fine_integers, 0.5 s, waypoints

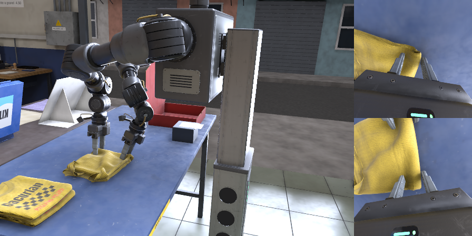R 338 -5 824, 34 13 -93, 5 -99 -12, 44. L 471 -5 821, -1 12 -99, 5 -99 -12, 44. Base. Camera -223 999 1331, 31 -91 -28, -94 -33 4
33838,-506,82375,-29692,-447,-5252,4440,47132,-492,82062,-30203,-777,61,4368,0,0,0

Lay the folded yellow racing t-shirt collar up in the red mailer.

33904,-695,82375,-29696,-445,-5255,3110,47198,-680,81862,-30226,-772,98,3097,0,0,4
